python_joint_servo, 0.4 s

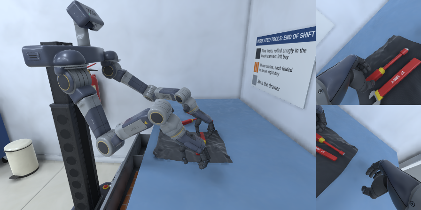R joints 19 33 3 88 14 -87 -17, 563 -323 892, 0 7 -100, 100 0 0, 36, tips 15 21 124, 21 72 125, 4 72 125, -13 72 122, -27 75 109. L joints -4 60 -56 53 22 -67 42, 646 -42 859, 0 1 -100, -99 13 0, 31, tips 15 -24 125, 21 -70 125, 4 -70 125, -12 -70 122, -27 -72 109. Torso joints 567. Base. Camera 504 -864 1282, -11 95 -30, 99 11 -4
right.servo_j([0.332, 0.577, 0.050, 1.544, 0.253, -1.524, -0.290])
right.gripper.move(0.036)
right.move_thumb(0.015, 0.021, 0.124)
right.move_index(0.021, 0.072, 0.125)
right.move_middle(0.004, 0.072, 0.125)
right.move_ring(-0.013, 0.072, 0.122)
right.move_little(-0.027, 0.075, 0.109)
left.servo_j([-0.068, 1.045, -0.975, 0.931, 0.378, -1.164, 0.735])
left.gripper.move(0.031)
left.move_thumb(0.015, -0.024, 0.125)
left.move_index(0.021, -0.070, 0.125)
left.move_middle(0.004, -0.070, 0.125)
left.move_ring(-0.012, -0.070, 0.122)
left.move_little(-0.027, -0.072, 0.109)
torso.move(0.567)
base.move(0.000, 0.000, 0.000)

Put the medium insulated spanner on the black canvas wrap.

right.servo_j([0.332, 0.577, 0.050, 1.544, 0.253, -1.525, -0.290])
right.move_thumb(0.015, 0.022, 0.124)
right.move_little(-0.027, 0.074, 0.109)
left.servo_j([-0.028, 1.058, -0.955, 1.010, 0.381, -1.243, 0.739])
left.gripper.move(0.033)
left.move_thumb(0.015, -0.023, 0.125)
left.move_index(0.021, -0.071, 0.125)
left.move_middle(0.004, -0.071, 0.125)
left.move_ring(-0.012, -0.071, 0.122)
left.move_little(-0.027, -0.073, 0.109)
